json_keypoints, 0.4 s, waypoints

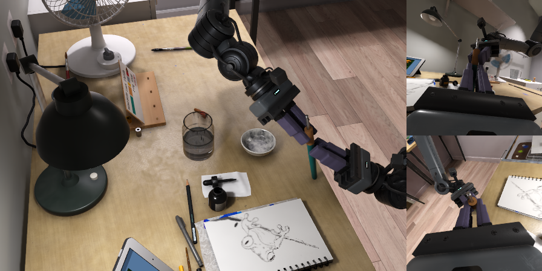R 216 71 131, -39 75 -54, 91 39 -12, 16. L 195 93 99, 69 -54 48, -62 -79 1, 12. Base. Camera 690 576 799, -30 -64 -71, -90 44 -1
{"right": {"points": [262.9, -18.6, 196.2, 200.2, 64.1, 133.5, 232.7, 77.8, 129.2]}, "left": {"points": [111.7, 157.4, 41.7, 184.9, 79.8, 99.1, 204.9, 105.3, 98.9]}, "base": [0.0, 0.0, 0.000]}

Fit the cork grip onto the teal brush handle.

{"right": {"points": [262.4, -18.1, 200.1, 207.1, 67.2, 135.7, 225.5, 75.0, 133.2]}, "left": {"points": [113.2, 156.9, 42.8, 189.6, 84.2, 101.0, 202.2, 100.2, 100.8]}, "base": [-0.1, 0.3, 0.000]}
